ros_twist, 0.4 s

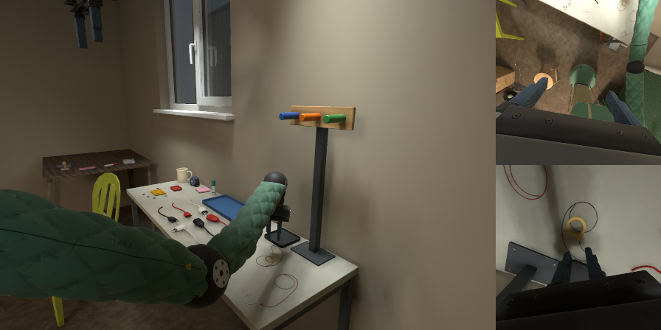R 981 -38 76, 0 0 -100, -51 86 0, 26. L 502 209 723, 0 0 -100, 0 -100 0, 110. Camera 251 -611 570, 70 68 -23, 70 -72 0

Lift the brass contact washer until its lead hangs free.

right_twist: {linear: {x: 0.003, y: 0.003, z: -0.007}, angular: {x: 0.00, y: 0.00, z: 0.00}}
right_gripper: {position: 0.010}
left_twist: {linear: {x: -0.001, y: 0.001, z: 0.000}, angular: {x: 0.00, y: 0.00, z: 0.00}}
left_gripper: {position: 0.110}
